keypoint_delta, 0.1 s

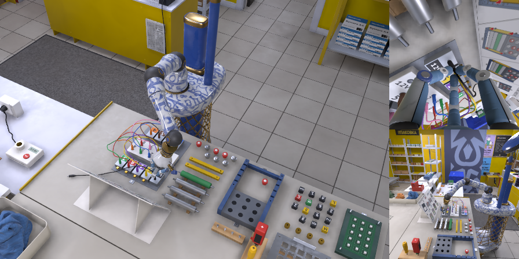R -130 1465 1091, -36 93 -8, -92 -36 -14, 8, tips 0 -12 146, 11 6 146, -10 6 146. Base. Camera 2382, 3 72 69, 100 -4 0

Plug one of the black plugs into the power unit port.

R482499495529505508536515508t500500500i500500501m500500500 B500500500
